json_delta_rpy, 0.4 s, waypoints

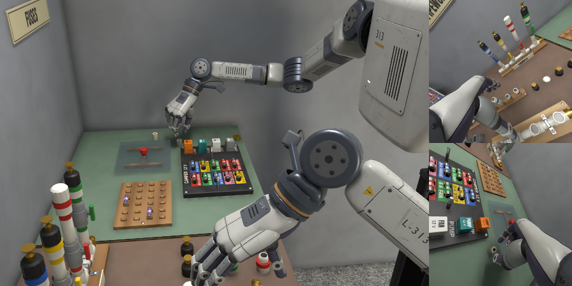R 534 -498 55, 9 -9 -99, 70 72 0, 14, tips 15 26 124, 15 67 125, 6 44 75, -10 40 66, -21 39 60. L 472 298 203, 0 1 -100, -100 0 0, 96, tips 15 12 123, 21 -106 124, 4 -106 125, -13 -107 122, -28 -104 102. Base. Camera 557 707 629, -10 -88 -46, -99 11 0

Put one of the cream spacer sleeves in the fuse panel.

{"right": {"position": {"x": 1.8, "y": -2.2, "z": -4.0}, "rotation": {"roll": -0.4, "pitch": -0.6, "yaw": -0.7}, "thumb": {"thumb_x": 0.1, "thumb_y": -0.4, "thumb_z": 0.1}, "index": {"index_x": 0.0, "index_y": 1.0, "index_z": 0.0}, "middle": {"middle_x": -0.1, "middle_y": -0.1, "middle_z": 0.0}, "ring": {"ring_x": 0.0, "ring_y": 0.0, "ring_z": 0.1}, "little": {"little_x": 0.2, "little_y": 0.0, "little_z": 0.1}}, "left": {"position": {"x": -0.4, "y": -0.5, "z": 0.0}, "rotation": {"roll": -0.5, "pitch": 0.0, "yaw": 0.0}}, "base": {"forward": 0.1, "left": 0.2, "turn_left": 0.0}}
